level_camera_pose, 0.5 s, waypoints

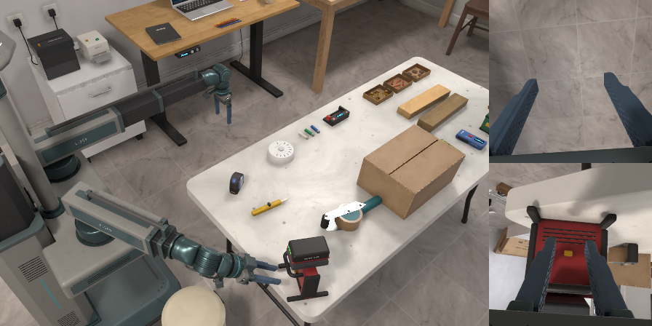R 93 1137 650, 81 57 14, -18 0 98, 35. L -98 1240 1535, 0 100 0, -62 0 78, 80. Camera 1938, 0 71 70, 100 0 0
R523784413581557514482500598035 L475810634500600500438500578080

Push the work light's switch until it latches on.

R537784415581557514483499599035
